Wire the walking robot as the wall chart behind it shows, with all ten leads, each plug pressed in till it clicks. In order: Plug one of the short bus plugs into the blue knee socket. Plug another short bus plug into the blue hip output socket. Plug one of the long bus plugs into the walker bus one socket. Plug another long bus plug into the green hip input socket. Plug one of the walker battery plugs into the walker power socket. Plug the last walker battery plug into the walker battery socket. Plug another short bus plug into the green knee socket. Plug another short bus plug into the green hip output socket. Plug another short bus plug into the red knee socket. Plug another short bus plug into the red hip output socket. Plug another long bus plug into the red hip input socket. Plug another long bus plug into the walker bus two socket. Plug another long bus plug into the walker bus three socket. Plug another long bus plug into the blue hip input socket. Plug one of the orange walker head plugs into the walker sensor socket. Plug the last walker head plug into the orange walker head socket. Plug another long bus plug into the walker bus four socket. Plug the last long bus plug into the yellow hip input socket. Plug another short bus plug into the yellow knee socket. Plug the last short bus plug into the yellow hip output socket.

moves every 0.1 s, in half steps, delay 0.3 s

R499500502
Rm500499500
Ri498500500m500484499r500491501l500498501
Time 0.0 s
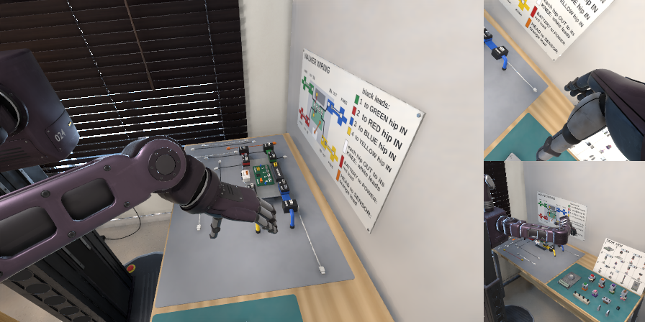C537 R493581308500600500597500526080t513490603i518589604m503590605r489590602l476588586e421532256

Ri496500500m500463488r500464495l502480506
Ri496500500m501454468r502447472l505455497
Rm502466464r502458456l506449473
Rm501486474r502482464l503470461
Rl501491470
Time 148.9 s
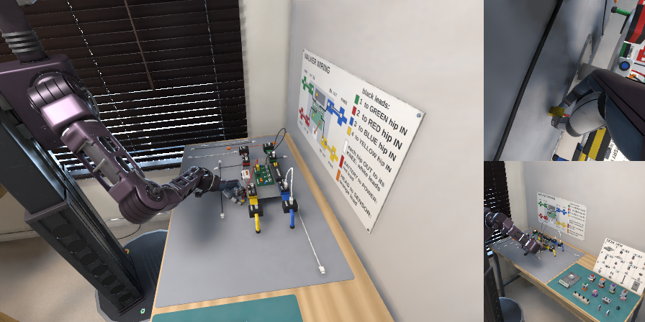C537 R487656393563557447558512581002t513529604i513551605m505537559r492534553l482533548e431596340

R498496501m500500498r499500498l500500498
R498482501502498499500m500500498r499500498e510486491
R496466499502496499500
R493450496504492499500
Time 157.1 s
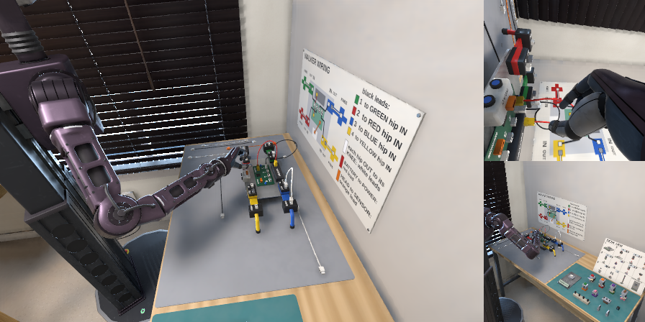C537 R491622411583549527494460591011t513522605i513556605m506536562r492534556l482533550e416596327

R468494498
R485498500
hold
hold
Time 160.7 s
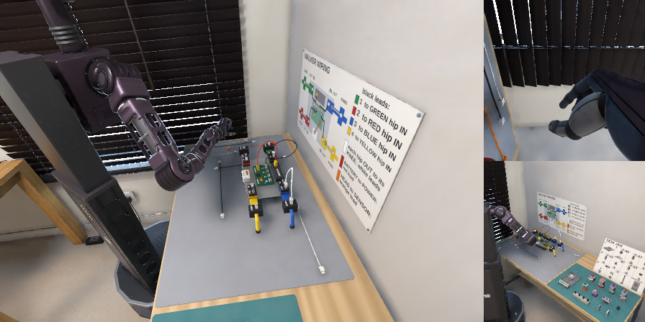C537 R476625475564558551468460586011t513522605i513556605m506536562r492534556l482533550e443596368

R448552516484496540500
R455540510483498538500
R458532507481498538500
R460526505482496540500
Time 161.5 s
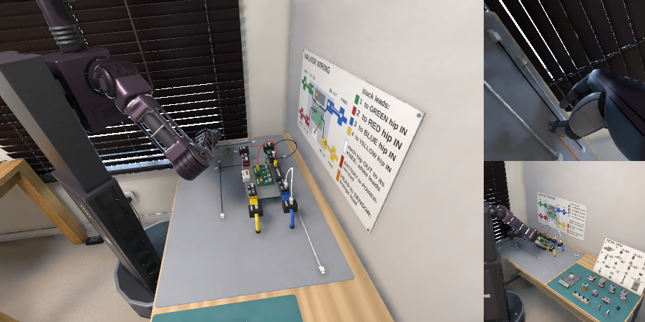C537 R455646479521591535484468594011t513522605i513556605m506536562r492534556l482533550e453596378

R469502500484496540500
R469498500484496540500
R468498498484498540500
R468500498483498538500
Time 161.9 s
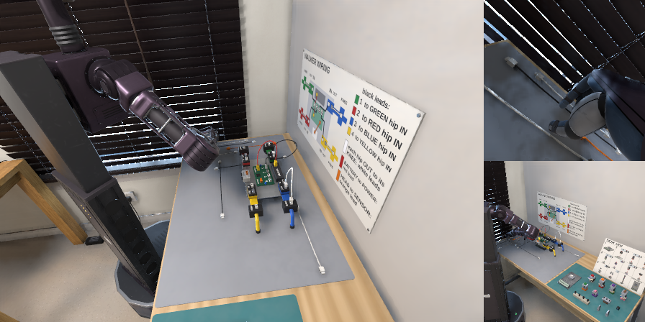C537 R447648479496597524491476597011t513522605i513556605m506536562r492534556l482533550e461591383

R467500499483498538500
R467500499484496540500
R467502499484496540500
R467504499483498538500
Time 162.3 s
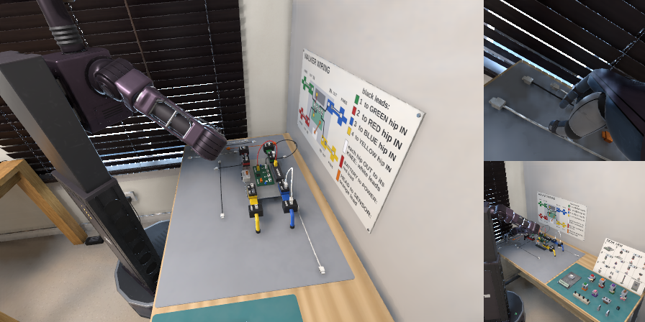C537 R440648478470595512494485599011t513522605i513556605m506536562r492534556l482533550e467586389

R467506499485498535500
R467512499489498528500
R467518499493498519500
R473520499494500510500
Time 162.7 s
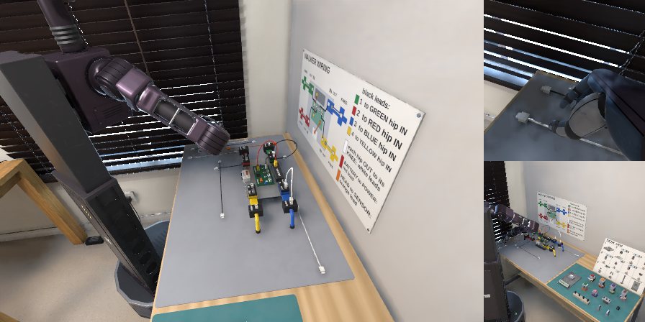C537 R433649477446584501495496600011t513522605i513556605m506536562r492534556l482533550e469586394

R481518499
hold
R496504501
hold
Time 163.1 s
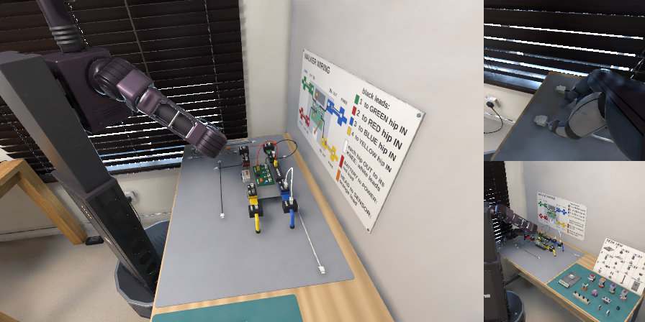C537 R427652477436577496494500600011t513522605i513556605m506536562r492534556l482533550e466590396

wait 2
R496504499500498500500
R489508499500496500500
R482514496500494500500
R479518497500492500500
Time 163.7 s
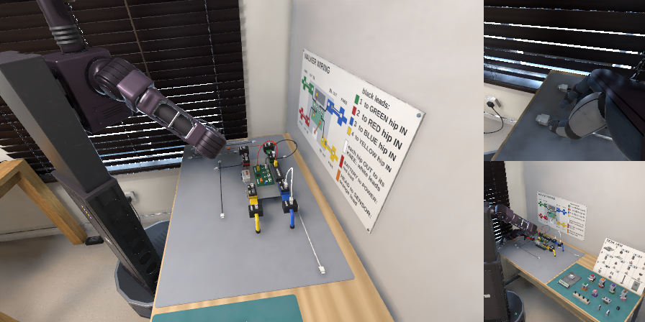C537 R427653477436577496494500600011t513522605i513556605m506536562r492534556l482533550e466591397

R479518497
R481516499
R485512498
R489510499
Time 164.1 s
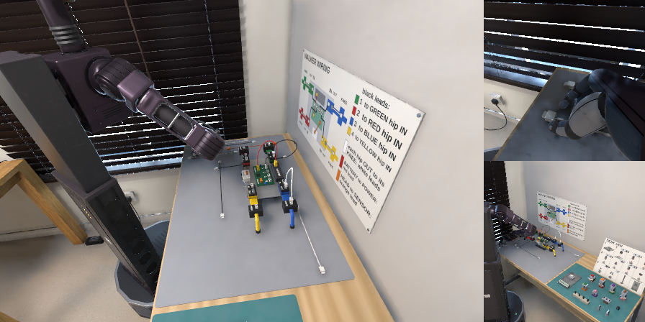C537 R423656476436576493490500599011t513522605i513556605m506536562r492534556l482533550e464593398

hold
hold
Rt499506500i500495500
hold
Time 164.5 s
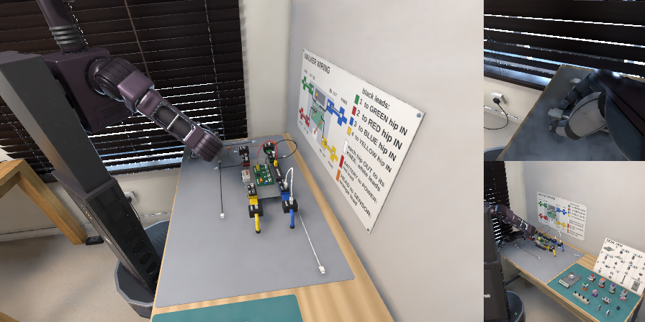C537 R421658476436576493489500599011t513522605i513556605m506536562r492534556l482533550e463594398

Rt499507499i500494500
Rt499509499i501494500
Ri501494500
Rt499503499
Rt499510497i501491497r500500499
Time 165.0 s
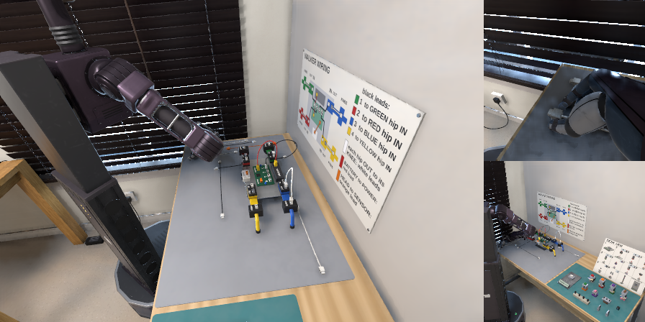C537 R422658475436576493489500599006t514525605i513552606m506536562r492534556l482533550e463595398

Rt501517493i503484493m500500498r500500497l500500498
Rt501523491i504479490m500500497l501500498
Rt501522491
R496502501t501522491i503479490m500500497r500500498l501501498
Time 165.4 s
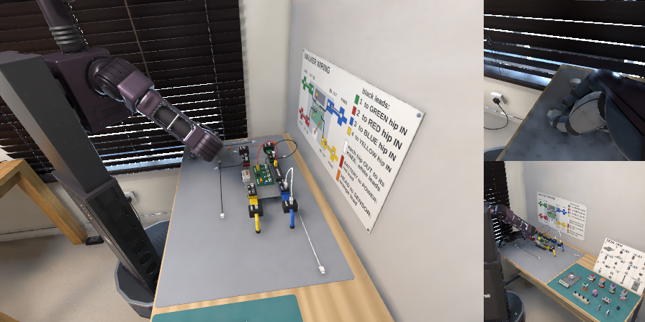C537 R421658476436576493489500599003t514527605i513549606m506536562r492534556l482533550e463595398

Rr500500498
Rm500500497r500500498l500500498
hold
R498494499m500500497r500500498l500500498
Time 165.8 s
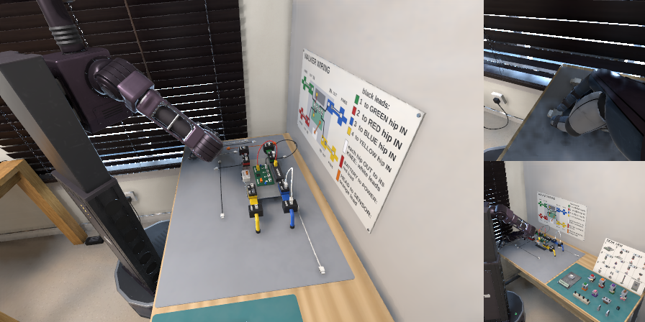C537 R421658476436576493489500599001t514528605i513548605m506536559r492534553l483533547e463595398

R496478493496500499500
R495464483491498498500t502519493i503482492m500500498r500500498l500500498
R492456469483496498500t502517494i502484493m500501498r500501498l500501498
R490458455477494498500t503519493i504482492
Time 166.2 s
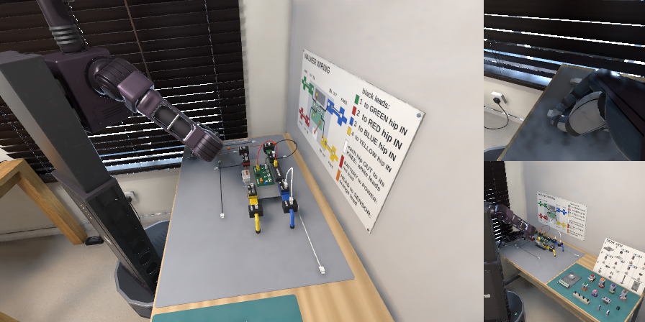C537 R421657475436576493489500599001t513529605i514548606m506537555r492534550l482534545e464593398

R487460443472494497500t503521492i504480491
R487464437468492496500t502522491i504479490r499501499
R491468434465492495500t502522491
R502474437466490490500
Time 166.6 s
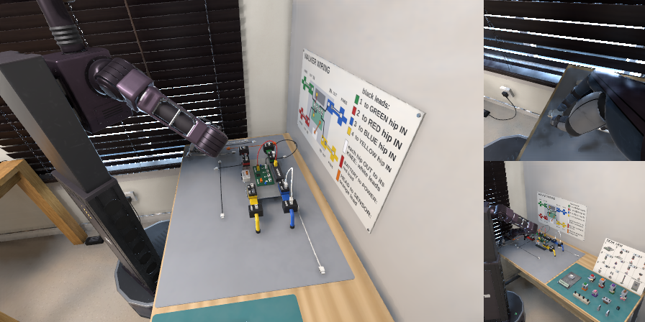C537 R420649468438576481487513598002t514529605i513549605m506538553r492535548l482535543e469586394

R514480438469490485500
R529486445473490478500
R543492451476490473500
R554498461482490470500
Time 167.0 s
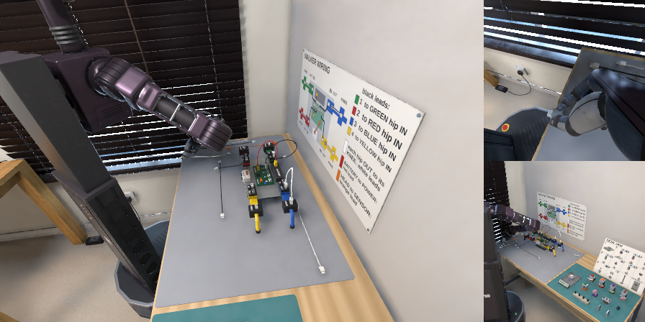C537 R420643454444573461483536592001t514529605i514548606m506538553r491535547l482535543e473579391

R563504471487492468500
R567506480495494466500t502519493i502482492r500501500
R567504486501496465500t502517494i502484493
R564498493505496465500t503515495i499485494
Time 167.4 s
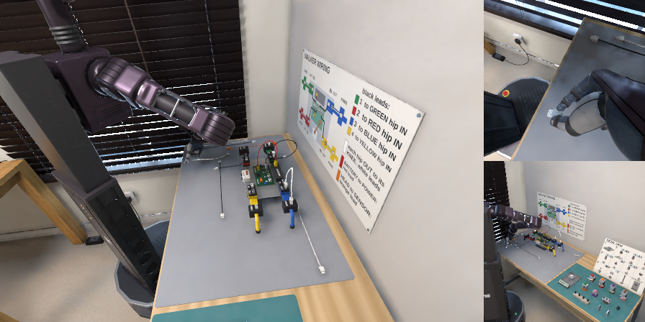C537 R428642444458575449485550585001t514529605i514548605m506538553r491535547l482535543e475575389

R560494500509498464500t505510497i496489496
R555490506513498465500t506511497i500490497
R553488511517500464500t503511497
R550486516518500466500
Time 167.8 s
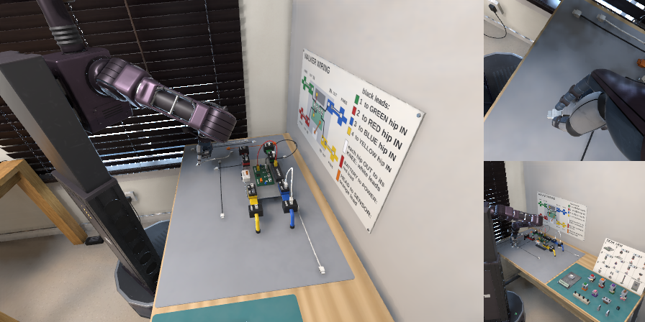C537 R442643441478582447495553585001t512529605i515549606m506538553r491536547l482535543e476570386

R546484519520498466500
R544482519520498466500t499510497i502489496
R541480522520498466500t499511496i502487495
R540478525518498466500t499510497i502489496
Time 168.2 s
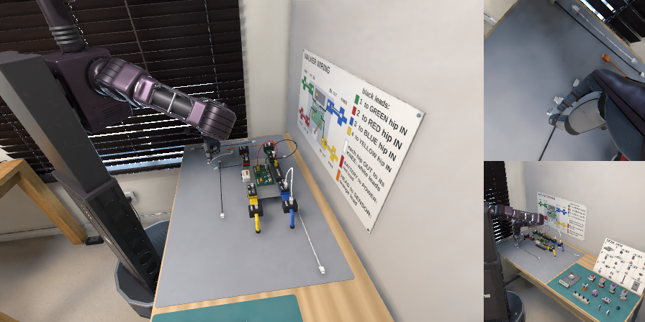C537 R456640444502591458508542591002t516529605i513550606m506538553r491536547l482535543e476566383

R538478527518496466500
R538480527518494466500
R538480527518494466500
R542478526516494467500t500512496i502488496
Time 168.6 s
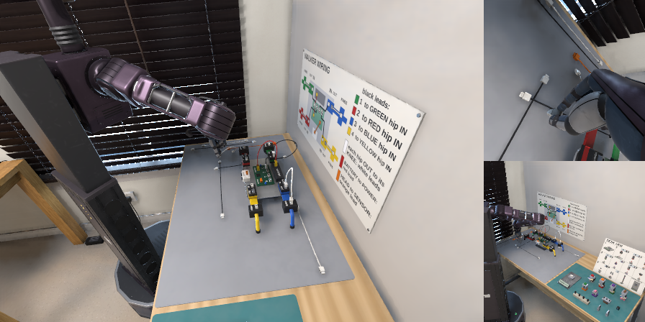C537 R464637448522593469514528595002t516528605i513549606m506538553r491536547l482535543e476565381

R545480527516492467500t500511496i501489496
R551480528513490465500t500511497
R555482527512490466500t500511496i501488495
R564482524512490468500t500510497i502489496
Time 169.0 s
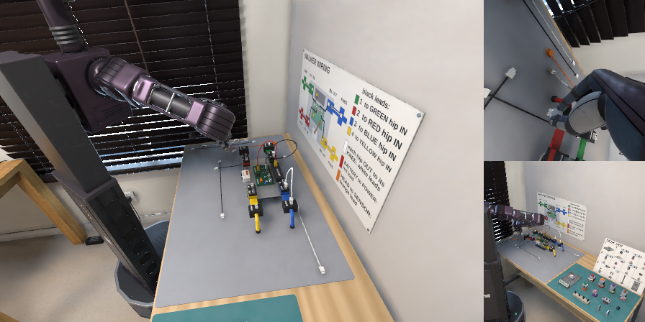C537 R475632455546587483515511598002t515528605i514549606m506538553r491536547l482535543e476566381

R572484522511488470500t500513496i502487496
R579484518507486473500t500515495i502486495
R580488514503486481500t501517494i503483493
R577492508503486489500t501519493i504481492
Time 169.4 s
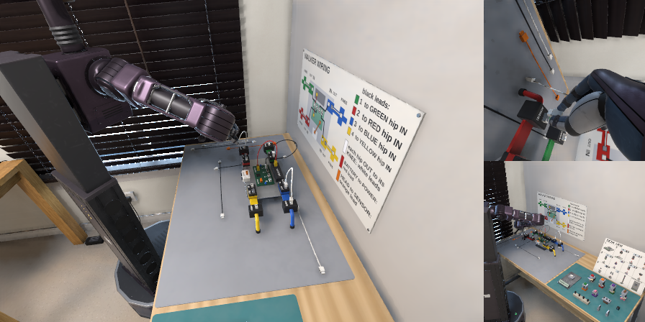C537 R487628460566575494509500600002t515528605i513549605m506538553r491536547l482535543e476566381

R569496504502488493500t501521492i504479491
R559500503501488496500t501522491i504479490
R551502503501490498500t501519493i503482492
R544506503501492498500t500512496i502487495
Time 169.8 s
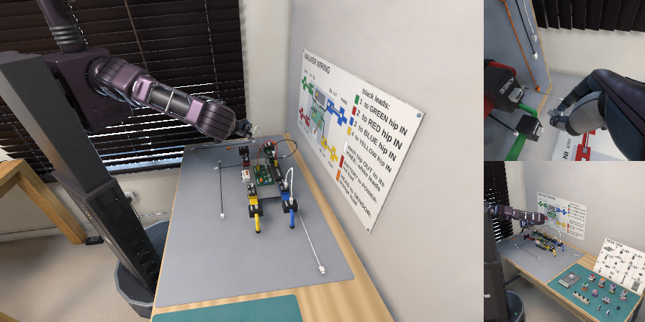C537 R502626463574567502500497600002t514529605i513549606m506538553r491536547l482535543e476564380

R537510500499494498500t501510497i498489496
R527514501499494498500t506510497i495489495e503504510
R519516501t507511497i500489496e503506510
R511516501t505511497
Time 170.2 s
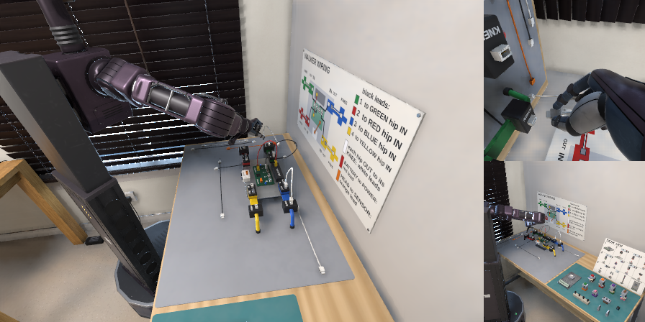C537 R513627463575565508493496600001t511529604i520548606m506538553r491536547l482535543e477562380

Rt501511497i501490497
hold
hold
hold
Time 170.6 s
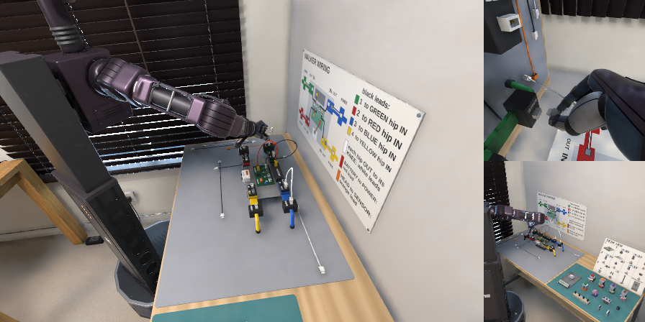C537 R518630464575565510490496599002t516528605i514549606m506538553r491536547l482535543e477564382

hold
hold
R498498501
Rt499510497i502489496
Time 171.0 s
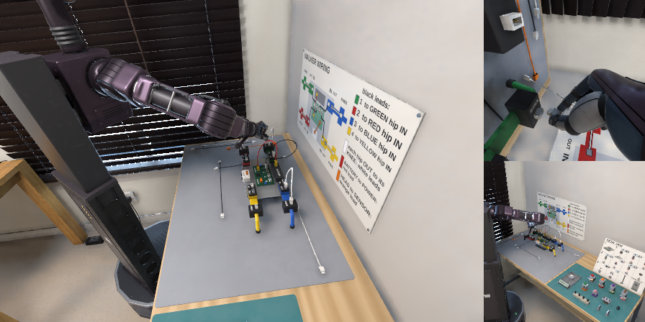C537 R518630464575565510490496599002t516528605i513549606m506538553r491536547l482535543e477564382

hold
R498498501
hold
hold
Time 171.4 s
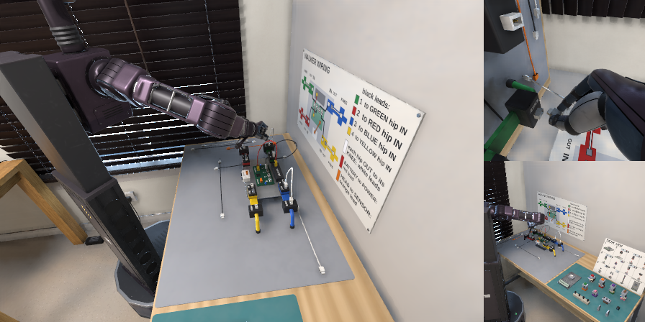C537 R518630463575565510490496599002t516528605i513549606m506538553r491536547l482535543e477564382

R498502499499496496500
R497504497497490490500
R497506495498486486500
R497506495498484486500
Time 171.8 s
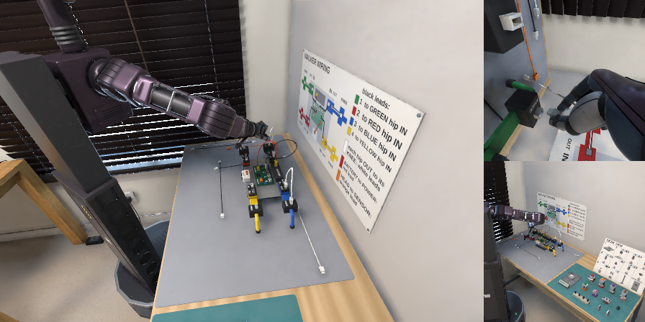C537 R518630463575565510490496599002t515528605i513549606m506538553r491536547l482535543e477564382

R497506495499488488500
R497504497498492492500
R498502501499496496500t499510497
R498500501499498498500
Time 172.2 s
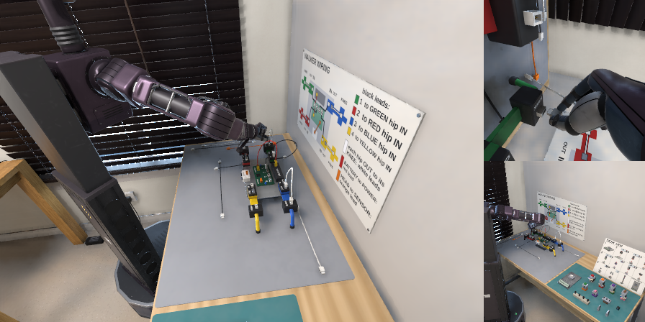C537 R518631463579559516482498598002t515528605i513549606m506538553r491536547l482535543e476565380

hold
R498498501
hold
hold
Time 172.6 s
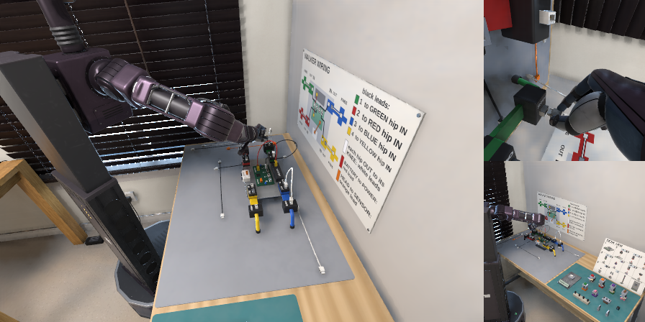C537 R518632462581556519478500597002t515528605i513549606m506538553r491536547l482535543e476565380

hold
hold
R497500503
R497502503
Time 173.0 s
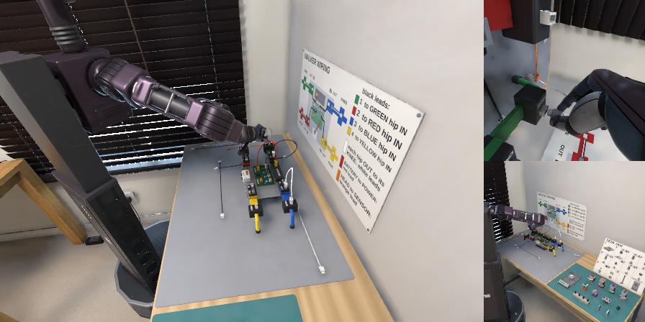C537 R518632462581556519477500597002t514528605i513549606m506538553r491536547l482535543e476565380

R499504502507502502500
R500508500515504502500
R498508499522508504500
R498508499524508506500t501511496i502487495
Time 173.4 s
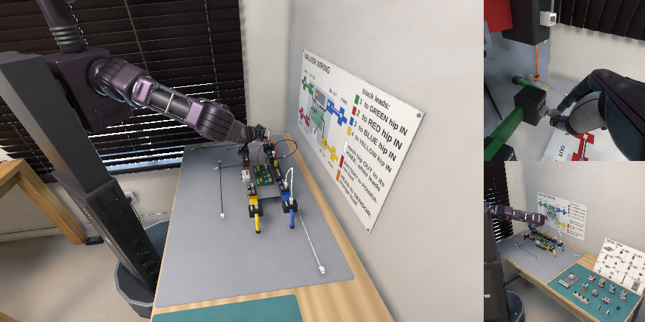C537 R518632462581556519478499597002t514528605i513549606m506538553r491536547l482535543e475566380

Rt502513495i503485494
R500506500507502502500t503516495i503484494
Rt503517494i503482492
Rt504519493i503479491
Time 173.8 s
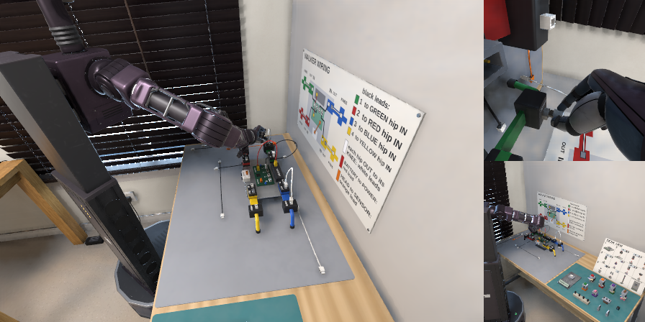C537 R518633462580555523482486597002t512528605i513549606m506538553r491536547l482535543e473570379

Rt504520492i503477489
Rt505521492
Ri504478490
R499506502500500500500
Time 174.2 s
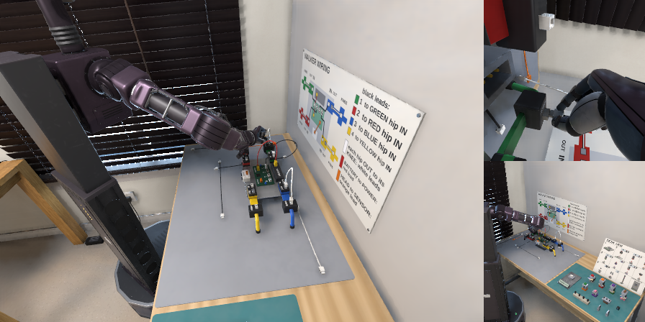C537 R518633462580555524483483597001t512529604i513549606m506538553r491536547l482535543e473571378

R499508502507502502500
R501510502514504505500
R500510500511504503500
R501508502
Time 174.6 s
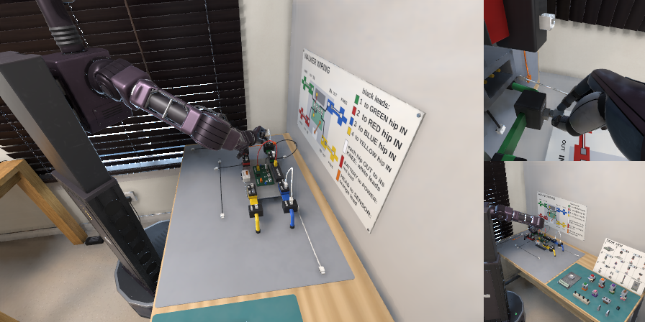C537 R518633462580555524483482597001t512529604i514549606m506538553r491536547l482535543e473571378

Rt507520492
hold
hold
R499502504485496498500
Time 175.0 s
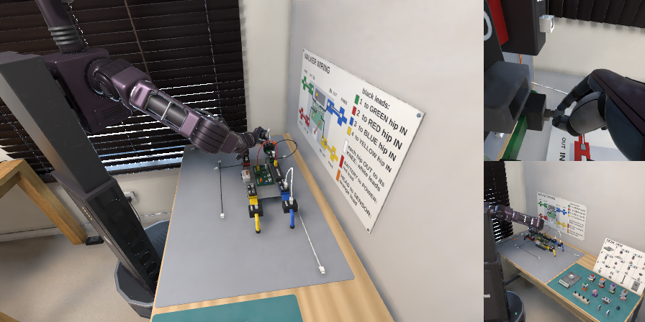C537 R518633462580554526486475596001t511529604i513549606m506538553r491536547l482535543e471573378

R499498504472492495500
R499494504465488493500
R499490504467488494500
R499492502478492496500t504518493i503481492
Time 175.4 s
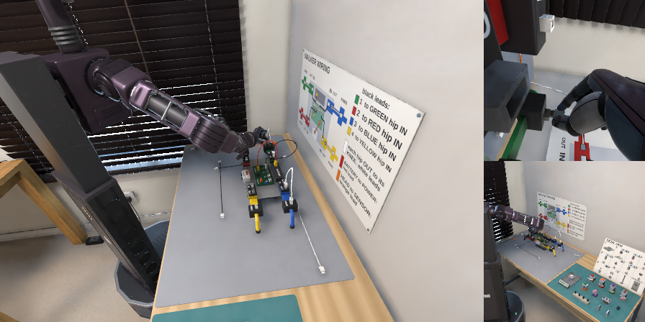C537 R518633462580555524484481597001t513529604i514549606m506538553r491536547l482535543e473571378

Rt501512496i502487495
Rt499510497i501489496
R498498501
hold
